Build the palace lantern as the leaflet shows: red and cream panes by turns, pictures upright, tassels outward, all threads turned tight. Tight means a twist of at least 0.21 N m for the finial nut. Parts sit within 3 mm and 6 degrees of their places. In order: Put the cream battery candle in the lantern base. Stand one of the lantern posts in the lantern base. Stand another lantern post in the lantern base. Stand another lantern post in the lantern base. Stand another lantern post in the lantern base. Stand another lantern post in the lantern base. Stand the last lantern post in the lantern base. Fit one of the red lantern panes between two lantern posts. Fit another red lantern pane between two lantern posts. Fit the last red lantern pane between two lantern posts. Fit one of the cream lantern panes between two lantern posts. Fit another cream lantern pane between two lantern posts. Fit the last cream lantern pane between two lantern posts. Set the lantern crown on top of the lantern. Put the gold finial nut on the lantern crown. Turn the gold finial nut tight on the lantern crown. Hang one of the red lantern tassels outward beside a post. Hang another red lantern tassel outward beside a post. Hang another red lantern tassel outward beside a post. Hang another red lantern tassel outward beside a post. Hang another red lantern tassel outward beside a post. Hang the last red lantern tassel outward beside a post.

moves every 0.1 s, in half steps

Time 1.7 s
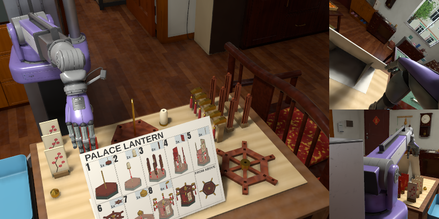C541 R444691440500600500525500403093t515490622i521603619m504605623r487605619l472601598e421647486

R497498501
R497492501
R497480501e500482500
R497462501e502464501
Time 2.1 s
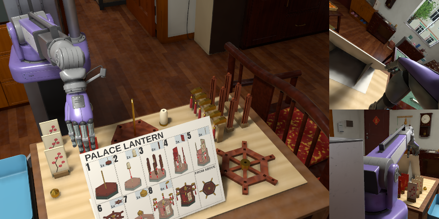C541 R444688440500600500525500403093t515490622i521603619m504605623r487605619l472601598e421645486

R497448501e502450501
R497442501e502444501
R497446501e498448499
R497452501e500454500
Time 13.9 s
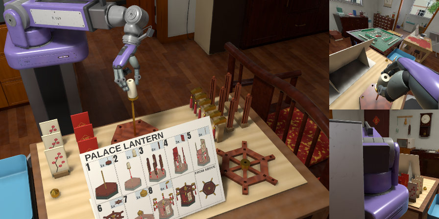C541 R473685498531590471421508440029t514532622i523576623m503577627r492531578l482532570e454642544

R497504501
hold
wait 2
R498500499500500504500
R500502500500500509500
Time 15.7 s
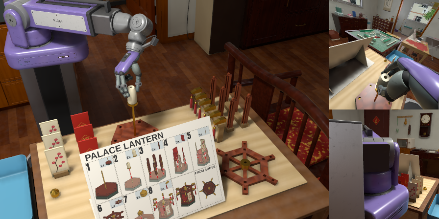C541 R473692498525592470420502440029t514532622i523576623m503577627r492531578l482532570e458649543

R497504501
hold
hold
R497520501
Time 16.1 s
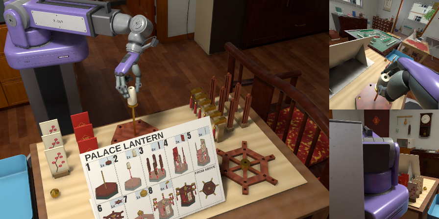C541 R473693498525592470420502440029t514532622i523576623m503577627r492531578l482532570e458649544

R497544501
R498562499
R500570500
R497576501
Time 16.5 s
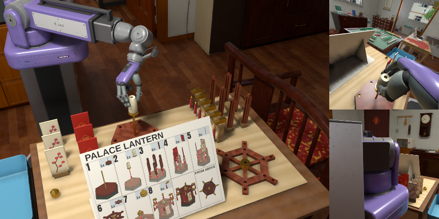C541 R473705498525592470420502440029t514532622i523576623m503577627r492531578l482532570e458659544

R497576501
R497576501
R497574501
R497572501
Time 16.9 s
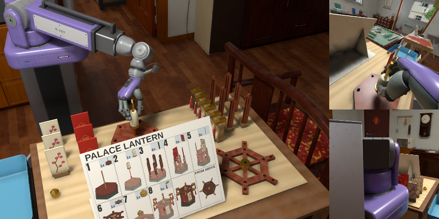C541 R473719498525592470420502440029t514532622i523576623m503577627r492531578l482532570e458673544

R497564501
R497548501
R497530501
R497514501
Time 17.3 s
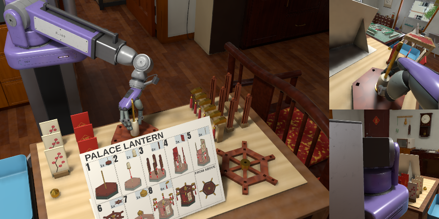C541 R473732498525592470420502440029t514532622i523576623m503577627r492531578l482532570e458682544

hold
Rt500504500
R498500499t501508499
Rt501507499m500498500
Rt500502499i500499500m500499500
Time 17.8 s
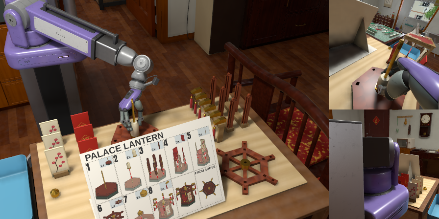C541 R473733499525592470420502440030t514533622i523577623m503577627r492531578l482532570e458682543

R498498499t500499499i500501500m500501500
hold
Rt500499500i500501500m500501500
Rt500499500i500501500m500501500
R497496501t500496500i500503500m500503499
R497480501t500491500i500505500m501505498
R498464499i500502500m502500497
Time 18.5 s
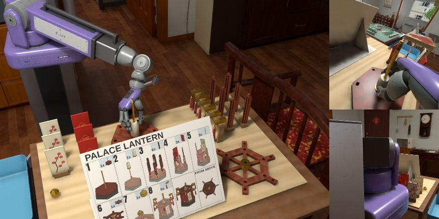C541 R473731499525592470420502440037t514528622i523580623m503581626r492531578l482532570e458681544

R498452499t501493500i500499500m503496498
R496450503i501497500m502494498
R484454510501498503500i501496500m502495499
R472458520501494507500i500496500m501497499
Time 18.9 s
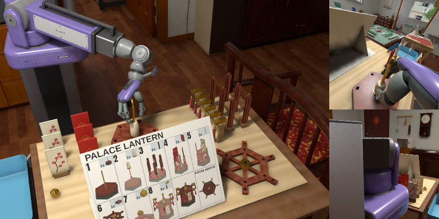C541 R472722499524592471420502439041t515521622i524579623m506576624r492531578l482532570e457673544

R471454539503484513500
R483446556504472515500i500497500
R512444569503460517500
R546452573503448517500
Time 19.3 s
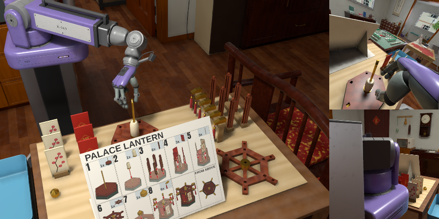C541 R469711510520595476433495426039t515521622i524575623m506575623r492531578l482532570e452664554

R577466570503440517500
R594480563502438514500
R604492559502432514500
R604498557504430513500
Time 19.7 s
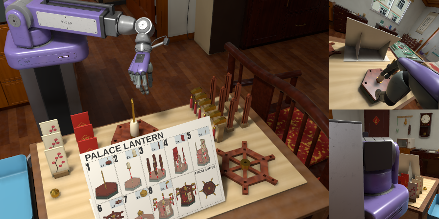C541 R484707522517597484466491407039t515521622i524574623m506575623r492531578l482532570e458660565

R605500553504428513500m500499500
R606500551502428514500
R611500551502428514500
R612500550502430514500
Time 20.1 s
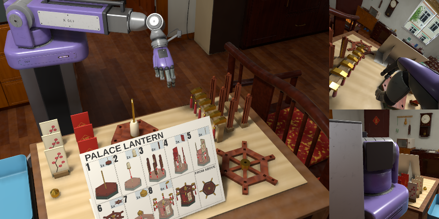C541 R509707535509599494522492403038t515521622i524574623m506574623r492531578l482532570e469659569

R611500547500432513500
R613500548500430513500
R613500546498432513500
R608502543496438512500
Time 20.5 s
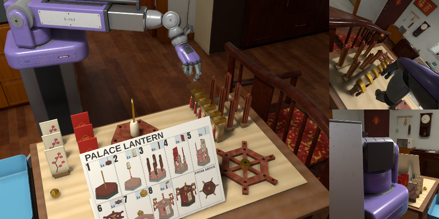C541 R528707544501600496561496421038t515521622i524574623m506574623r492531578l482532570e485658570

R595502539495446509500
R582502532497454505500
R563502523498464504500
R547504517498474504500
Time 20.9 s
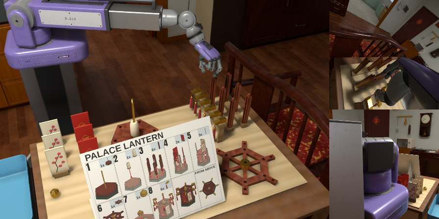C541 R547708551496600492585499448038t515521622i524574623m506574623r492531578l482532570e499658570

R529510510499484502500
R512516504
R503512499501498498500
R500504500
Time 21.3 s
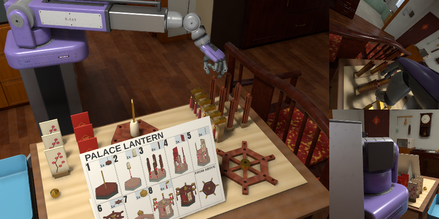C541 R552711553495599491590500457038t515521622i524574623m506574623r492531578l482532570e502660570

hold
hold
R498514499
R496532498
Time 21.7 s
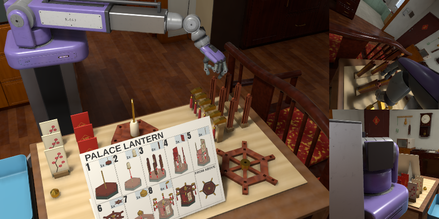C541 R552713553496599491590500457038t515521622i524574623m506574623r492531578l482532570e502661570

R496542498500502500500
R496544498
R498540499
R498532499
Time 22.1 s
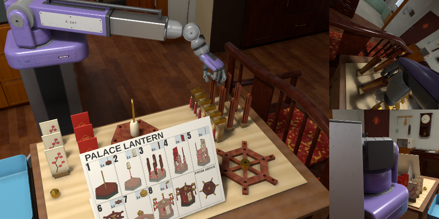C541 R552722553495599491590500456038t515521622i524574623m506574623r492531578l482532570e502668570

R498518499
hold
R497498501
hold
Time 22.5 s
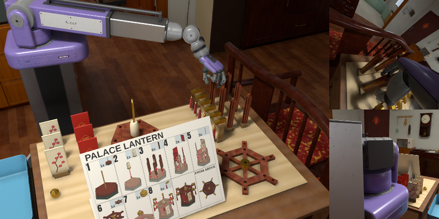C541 R552723553496599491590500456038t515521622i524574623m506574623r492531578l482532570e502671570

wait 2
Rt501510500i498497500m498497501
Ri499492499m498492498
Rt501511500
Rt501511499i500492499m499492498
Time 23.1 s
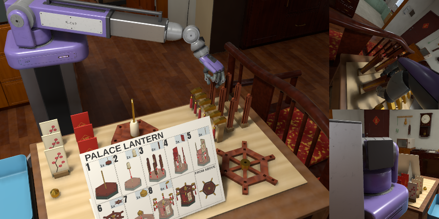C541 R552723553496599491590500456025t516529622i523570623m505569623r492531578l482532570e502671570

Rt501511499i499492499m500493498
Rt502511498i499492498m500493497
Rt502513497m500493497
Rt502515495m500493496
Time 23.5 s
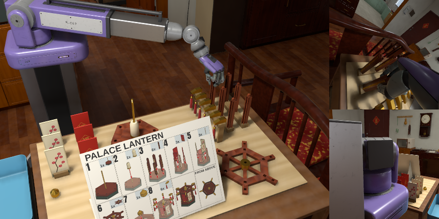C541 R552723553496599491590500456012t516536622i522565623m504560620r492531578l482532570e502671570

Rt501515495m500493496
Rt501515495m500493497
Rt500515495
Rm501494497
R498496499
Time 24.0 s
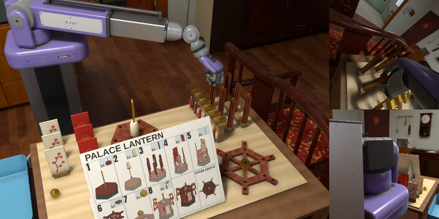C541 R552723553495599491590500456009t516538623i522567622m504558619r492531578l482532570e502671570

R498480499
R498456499
R496428494499498497500
R489408486500494496500
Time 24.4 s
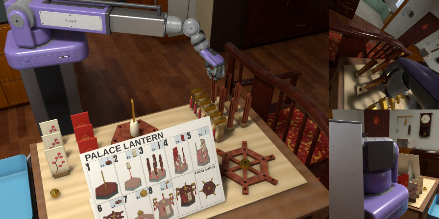C541 R552713552497599491590499457009t516538623i522567622m505558618r492531578l482532570e502664570

R471398468498482490500
R452400449496472485500
R430418429495460484500
R415438419494454486500
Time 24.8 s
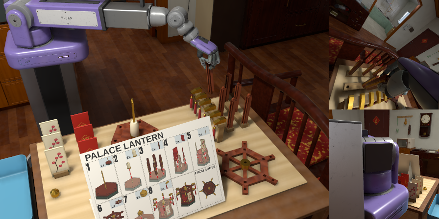C541 R544696543507599489596491474009t516538623i522567622m505558618r492531578l482532570e488650559

R404458416492450489500
R400470418489450495500
R397480421487450500500
R396486423485450504500
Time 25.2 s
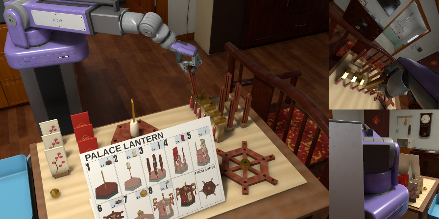C541 R524689527516598485598485510009t516538623i522567622m505558618r492531578l482532570e466646538

R393488424479450505500
R393492424476450508500
R392496425472450506500
R392498425470450505500
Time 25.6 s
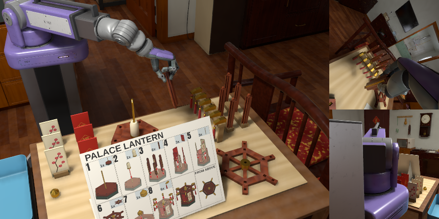C541 R503687511520595475589493545009t516538623i522567622m505558618r492531578l482532570e449643522

R392502425471450503500
R390506424473450504500
R391518427483452507500
R391530432494454512500
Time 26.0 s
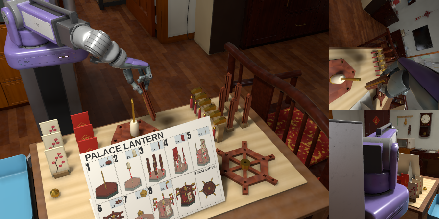C541 R481688495530590467567505574009t516538623i522567622m505558618r492531578l482532570e433644507

R396550450510462525500
R400564467520470537500
R412568487525480544500
R430564501523486543500
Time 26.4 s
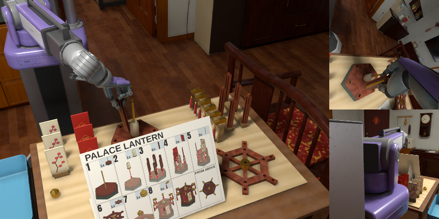C541 R461700488517597482548507588009t516538623i522567622m505558618r492531578l482532570e428650492

R450554506518492536500
R467542508512496526500
R481534506506500514500
R492530503
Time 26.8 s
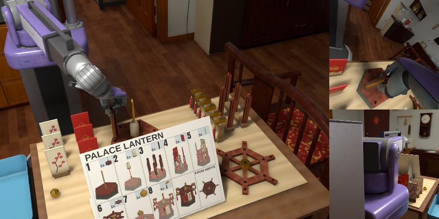C541 R453711490500600492543507590009t516538623i522567622m505558618r492531578l482532570e430658488

R496518500
R497506501
hold
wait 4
R498498504
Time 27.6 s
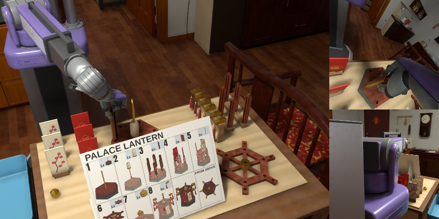C541 R453712490499600492543507590009t516538623i522567622m505558618r492531578l482532570e430660488

hold
hold
hold
R498500499500498500500
R498500499498494499500
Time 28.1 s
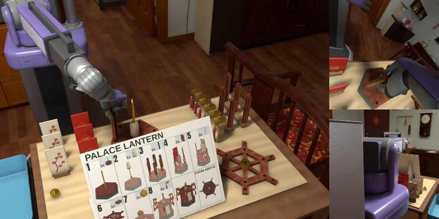C541 R453713490499600492542507590009t516538623i522567622m505558618r492531578l482532570e430660488

R498504499498492499500
R497506501
R497510501
R497510501
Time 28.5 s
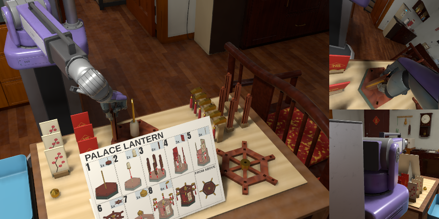C541 R453715490500600491539508592009t516538623i522567622m505558618r492531578l482532570e431661488

R497510501
R497510501
R497510501
R497506501
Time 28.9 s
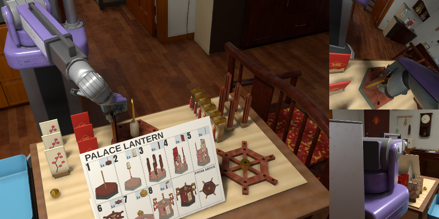C541 R453717490500600491539508592009t516538623i522567622m505558618r492531578l482532570e431663488

R498504499
hold
hold
R497498501
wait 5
R499498502t499503499i500496499m500497499
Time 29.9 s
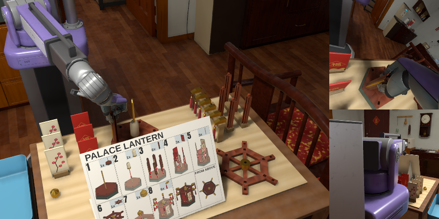C541 R453717490500600491539508592009t516538623i522567622m505557618r492531578l482532570e431664488

R499496502t499500500i500499500m500499500
Rt500499500i500501500m500501500
hold
Rt500500499i500502500m500502500
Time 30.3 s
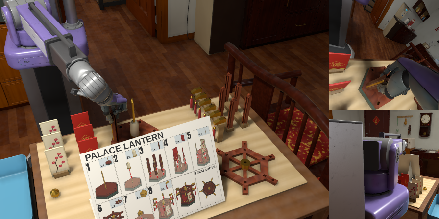C541 R453717490500600491539508592013t516536623i523568622m505559618r492531578l482532570e431663488

R497496501
R497480501t500495499i500505500m500505500
R497460501t500489500i500509501m500512503
R497442501t499485500i501511501m501516504
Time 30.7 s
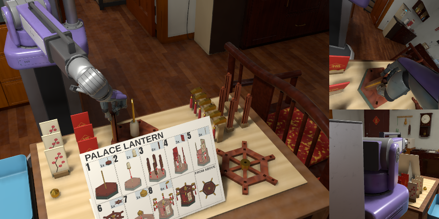C541 R453712490500600491539508592026t516529623i523575623m505567620r492531578l482532570e431660488

R499434502499500497500i501508500
R509440505496502491500t499494500i501503500
R520446510489504481500m501502501
R544444520480508465500i500498500m501500501
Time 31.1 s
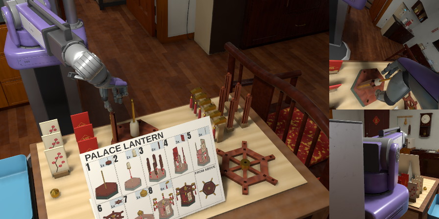C541 R457700491509599486542509590042t515521623i524580623m506576623r492531578l482532570e430650490

R567438532472512452500t500500499m501499500
R589438541471518452500i500497500m500498500
R604448548472526459500i500497500
R615470551480536474500i500497500
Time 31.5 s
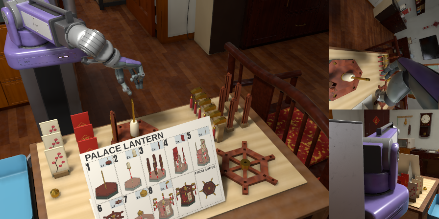C541 R474689497531589467555512582040t515521622i524577623m506575623r492531578l482532570e429643508

R621490552488546487500i500497500
R627506551501554498500
R625518550509560505500
R626524548515562505500
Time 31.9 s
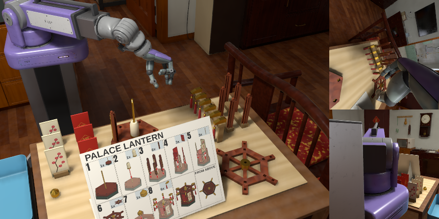C541 R502691508514589456584512552038t515521622i524574623m506574623r492531578l482532570e449644525

R626528548518562505500
R621530548521562502500
R621532548523562498500
R619534549525562495500
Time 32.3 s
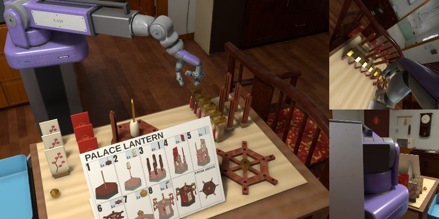C541 R527697518495595469599509513038t515521622i524574623m506574623r492531578l482532570e475647536

R618538551526562493500
R613538552526558488500
R610542553528556485500
R596540549526550484500
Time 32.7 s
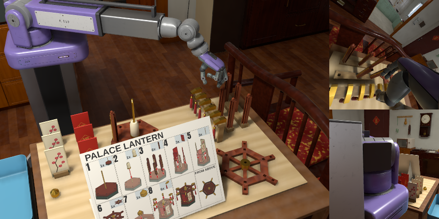C541 R547705528493599487597504478038t515521622i524574623m506574623r492531578l482532570e498654544

R579540542522544484500
R553536529513530487500
R528534516506516492500
R508542506
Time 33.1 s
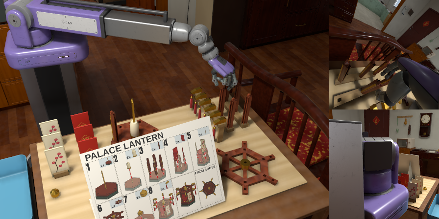C541 R559713534499600499590500456038t515521622i524574623m506574623r492531578l482532570e508661550

R501552503501500498500
R497552501
R498540499
R498520499
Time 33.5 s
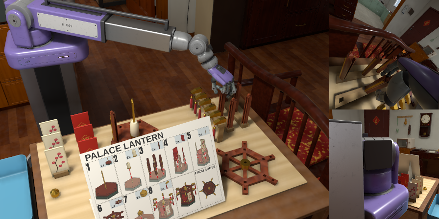C541 R560723535499600499590500457038t515521622i524574623m506574623r492531578l482532570e508670550

hold
hold
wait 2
Rt501507500i498497500m498496500
Rt501510500i499497500m498497501
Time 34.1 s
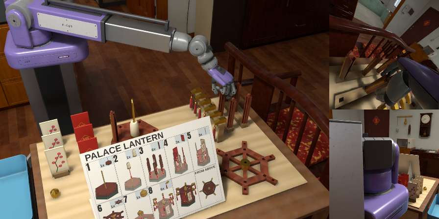C541 R560723535500600499590500457037t515522622i523573623m506574623r492531578l482532570e508671550

Rt501510500i499492499m498492498
Rt501510500i500492499m499492498
Rt501510500i500492499m500492498
Rt501510499i499492498m500493497
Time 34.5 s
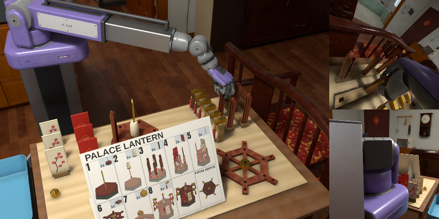C541 R560723535500600499590500457015t516534622i523565623m504564621r492531578l482532570e508671550

Rt502512498i499492498m500493497
Rt502515496m500493497
Rt501515495m501493496
Rt501515495m501493496
